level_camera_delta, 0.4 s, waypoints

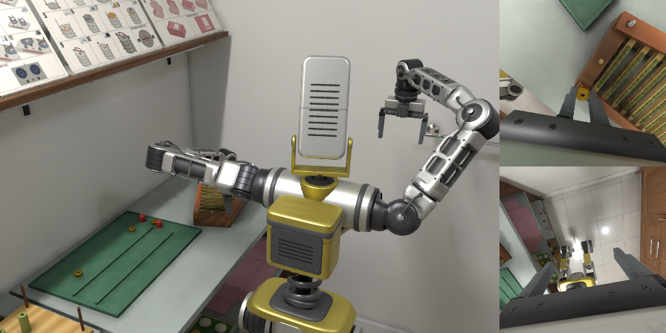R 462 526 1340, 0 100 0, 90 0 -44, 110. L -90 883 1524, 1 100 0, -18 0 98, 23. Base. Camera 960, 0 42 91, 100 1 0

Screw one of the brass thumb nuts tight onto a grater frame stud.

R500500500 L500500501501597501477 B500500500
